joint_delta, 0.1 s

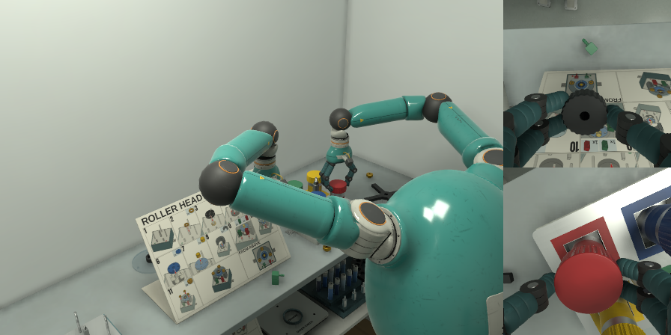R joints 105 49 -85 91 -77 83 164, 493 -100 137, -1 0 -100, 20 98 0, 49, tips 0 -33 145, 12 33 146, -12 33 146. L joints 123 87 -97 121 -67 84 149, 377 263 222, 0 0 -100, -7 100 0, 29, tips 0 23 145, 12 -24 146, -12 -23 146. Torso joints 473. Base. Camera -626 894 979, 76 -45 -46, -52 -85 -4

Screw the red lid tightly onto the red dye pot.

R499499498497498500500486t500502500i500498500m500498500 L500498500498500500500485t500480492i500519494m500516495 B500500500
